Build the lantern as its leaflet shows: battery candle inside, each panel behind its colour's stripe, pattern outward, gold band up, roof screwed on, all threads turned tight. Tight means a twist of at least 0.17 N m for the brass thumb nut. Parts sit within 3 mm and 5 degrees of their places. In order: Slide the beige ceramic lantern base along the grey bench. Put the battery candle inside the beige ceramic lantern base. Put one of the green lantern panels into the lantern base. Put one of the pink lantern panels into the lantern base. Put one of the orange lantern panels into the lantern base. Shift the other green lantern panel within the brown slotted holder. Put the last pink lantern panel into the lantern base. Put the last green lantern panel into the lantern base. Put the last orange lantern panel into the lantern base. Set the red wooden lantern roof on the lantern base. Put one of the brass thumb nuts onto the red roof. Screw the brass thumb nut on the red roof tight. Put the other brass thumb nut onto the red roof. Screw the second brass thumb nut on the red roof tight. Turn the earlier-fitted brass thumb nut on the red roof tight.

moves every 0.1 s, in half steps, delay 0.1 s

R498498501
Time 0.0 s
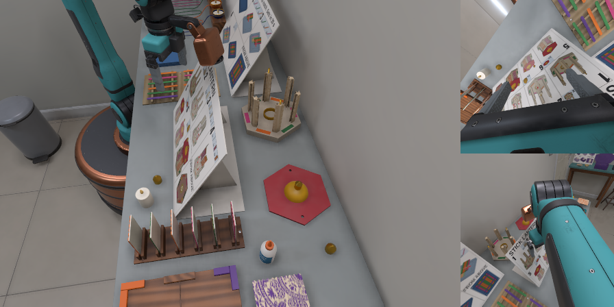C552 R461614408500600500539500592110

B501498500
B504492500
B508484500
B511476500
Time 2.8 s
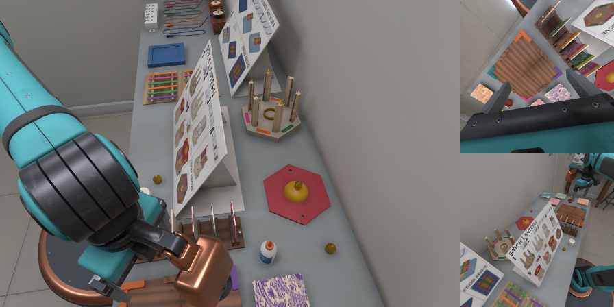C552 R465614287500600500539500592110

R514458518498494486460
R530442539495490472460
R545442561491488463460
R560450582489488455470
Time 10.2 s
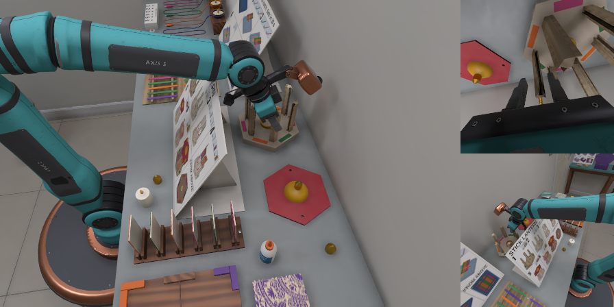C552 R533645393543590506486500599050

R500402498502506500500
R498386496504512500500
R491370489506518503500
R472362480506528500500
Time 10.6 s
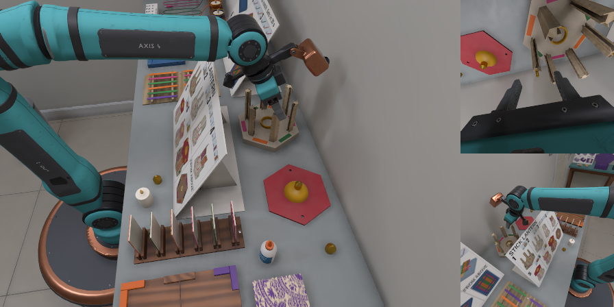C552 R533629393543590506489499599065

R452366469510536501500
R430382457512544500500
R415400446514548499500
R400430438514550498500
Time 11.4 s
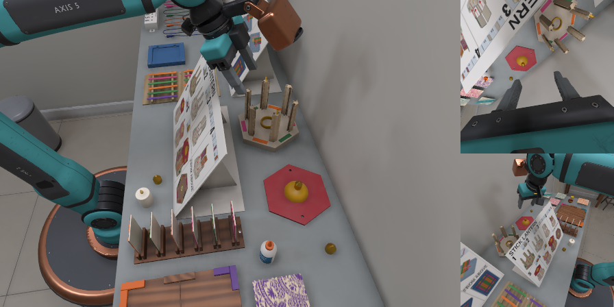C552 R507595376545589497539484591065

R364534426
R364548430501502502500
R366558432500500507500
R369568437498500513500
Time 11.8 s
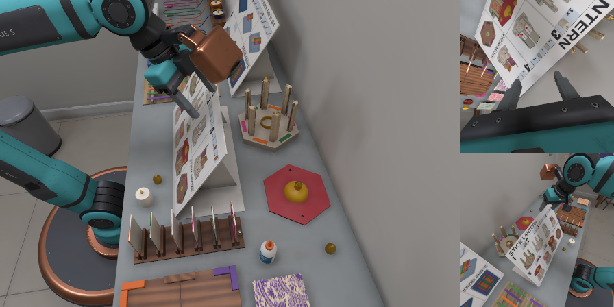C552 R483600363546589496547480586065

R374576442497502518500
R381586447495502524500
R390596451496504528500
R400608458495502531500
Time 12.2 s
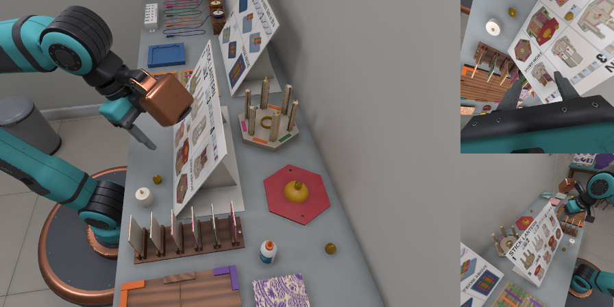C552 R460613352538592495549485586065

R412616463495504531500
R431624472495502526500
R449626480495502522500
R469610489498500515500
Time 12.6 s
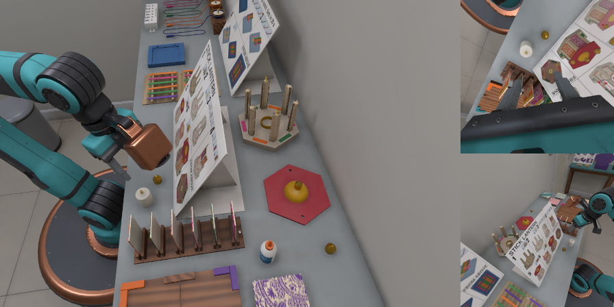C552 R444633345522597492553495585065

R484586494498500508500
R493550497
hold
hold
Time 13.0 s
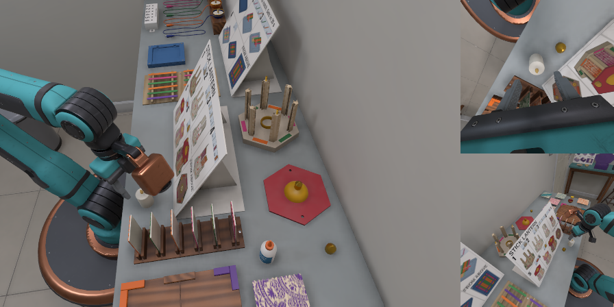C552 R440650344515598491553500585065

hold
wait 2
R503500501
R506500501
hold
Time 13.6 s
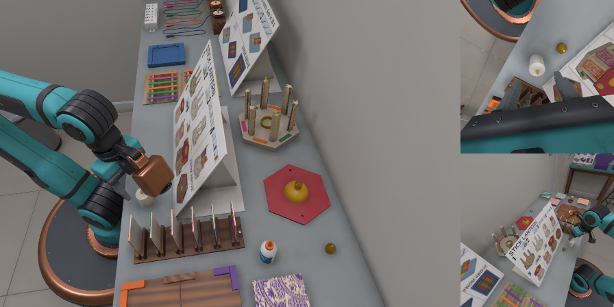C552 R440651344515598491553500585065

R503500501
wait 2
R500514500
R500532500
R500546500
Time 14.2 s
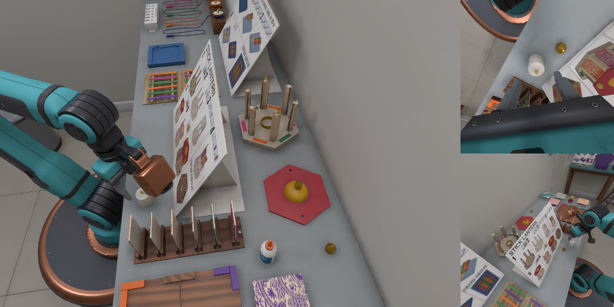C552 R440651344515598491553500585065

R502552499
R502548499
R502540499
R500524500
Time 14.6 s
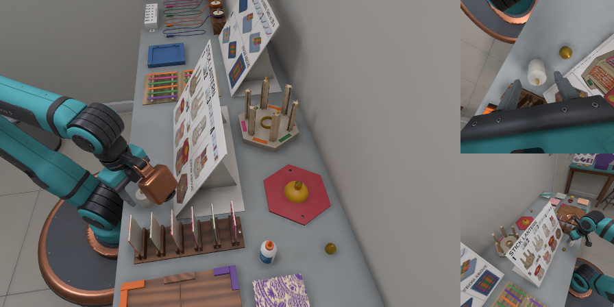C552 R440660344515598491553500585065

hold
hold
hold
R500500500500502500460
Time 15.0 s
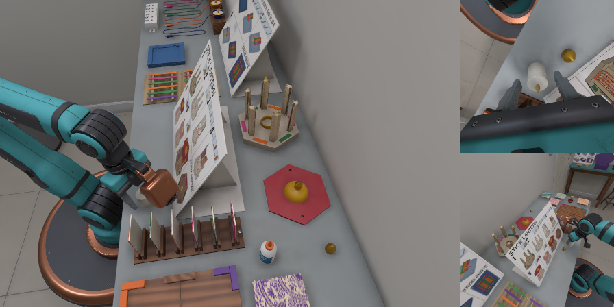C552 R440664344515598491553500585065

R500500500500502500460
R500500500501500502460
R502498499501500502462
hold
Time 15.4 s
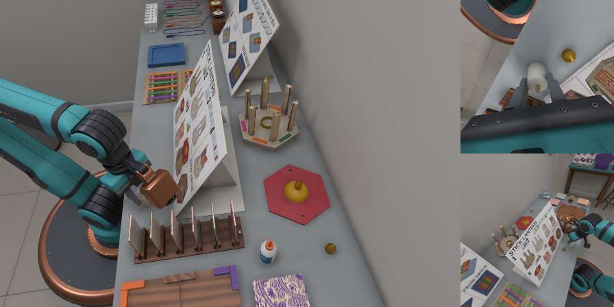C552 R440664344515599491553500585036

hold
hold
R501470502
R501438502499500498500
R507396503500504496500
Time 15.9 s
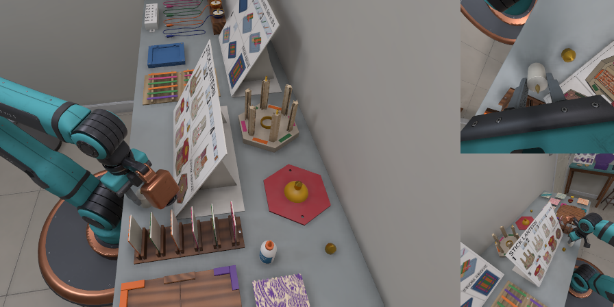C552 R440663344514599491554500584036

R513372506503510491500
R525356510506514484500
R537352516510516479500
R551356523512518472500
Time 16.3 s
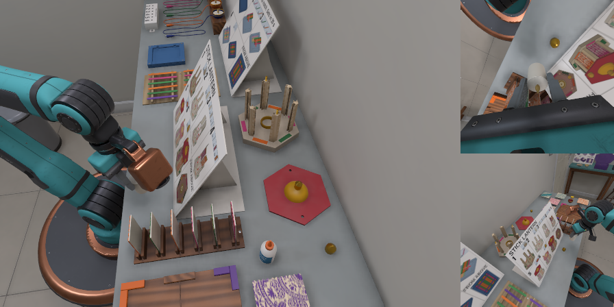C552 R442641345519598492557496582038

R562364528516518468500
R573374536518520465500
R583382545518520466500
R595392555519520467500
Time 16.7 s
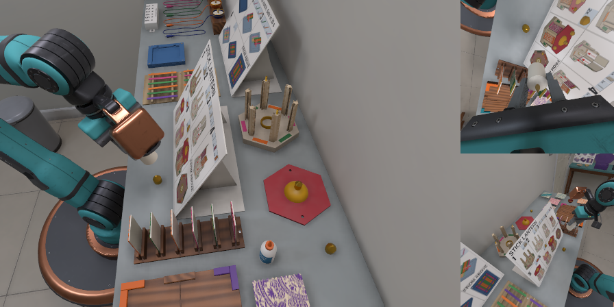C552 R452617350536593496564478574036

R603402562519518468500
R611418570518514473500
R616430576516512480500
R623446584512508487500
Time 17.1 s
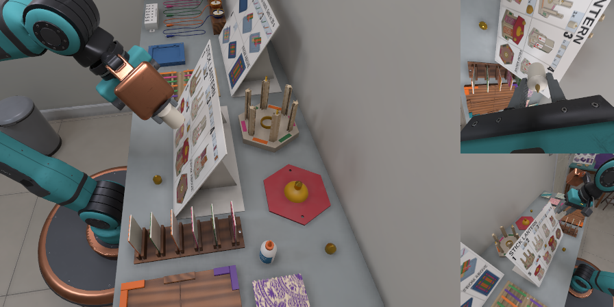C552 R469598360553585500566459563036

R628458593
R631476600500500503500
R627492604497500510500
R621510601495500519500
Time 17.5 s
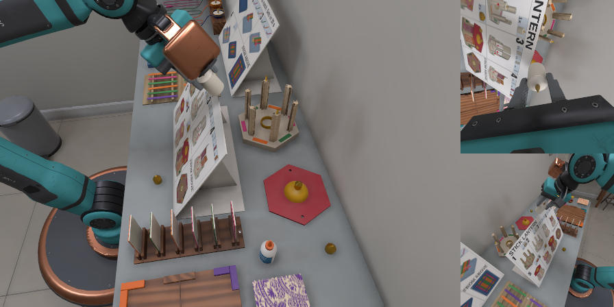C552 R491590375557582502566453558036

R613522599492500525500
R602536593490500531500
R592548589490502535500
R582562583487502538500
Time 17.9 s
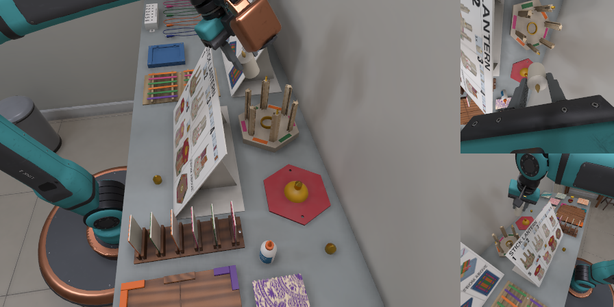C552 R512593393544590497572466560036

R574572575486502540500
R560588563488502539500
R547600551490502533500
R529596534493500522500
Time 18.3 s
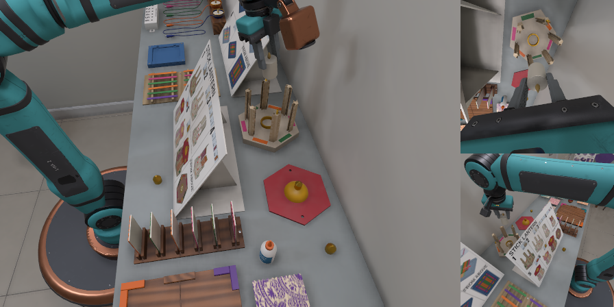C552 R526606407521597489579489560036

R513582520497500515500
R502550507
R499522502
R498504499
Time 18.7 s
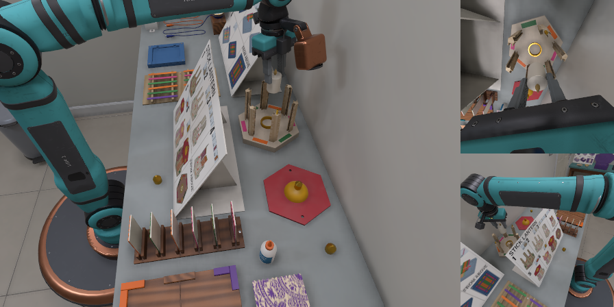C552 R531622412510599486580501560036

hold
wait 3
R496496499
R494494498
hold
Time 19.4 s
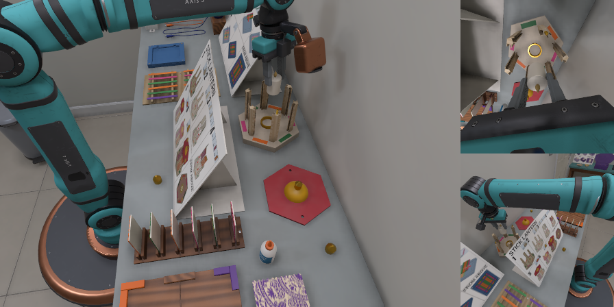C552 R531623412510599486580501560036

hold
hold
R496524499
R496554499
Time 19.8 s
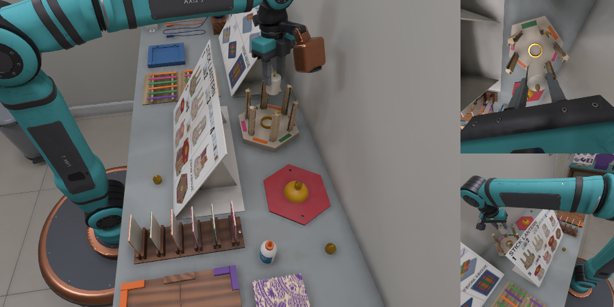C552 R530623412510599486580501560036

R496584499
R498598499
R498606499
R498604499
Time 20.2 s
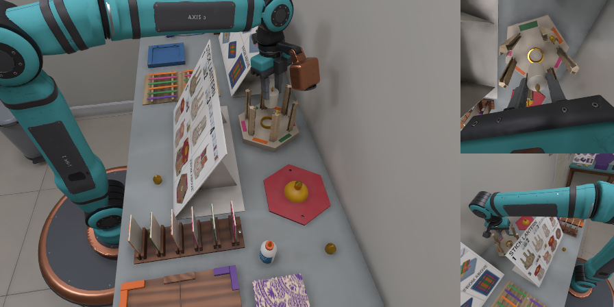C552 R530638412510599486580501560036

R496586499
R496564499
R496544499
R498534499
